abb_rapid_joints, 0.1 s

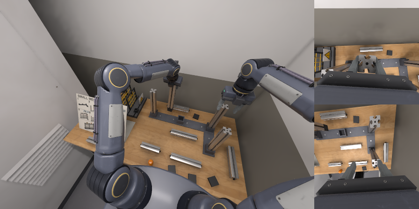R joints 9 26 29 81 -31 84 24, 491 -199 401, 0 0 -100, 0 -100 0, 65. L joints -7 44 15 71 -44 50 28, 665 101 335, 46 -5 -89, -12 -99 0, 40. Torso joints 578. Base. Camera 49 24 839, 63 20 -75, 31 -95 0
T_ROB_R: MoveAbsJ [8.8,25.7,29.3,81.2,-31.4,84.0,24.3], vmax, fine, tool0;
T_ROB_R: g_MoveTo 64.9;
T_ROB_L: MoveAbsJ [-6.7,44.4,15.3,70.7,-43.9,50.0,28.0], vmax, fine, tool0;
T_ROB_L: g_MoveTo 39.9;
Set_torso [577.8];
Set_base [0.0,0.0,0.0];

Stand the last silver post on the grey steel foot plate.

T_ROB_R: MoveAbsJ [8.8,25.6,29.4,81.3,-31.4,83.9,24.3], vmax, fine, tool0;
T_ROB_L: MoveAbsJ [-14.5,44.3,12.5,72.4,-45.5,51.3,38.4], vmax, fine, tool0;
T_ROB_L: g_MoveTo 0.0;
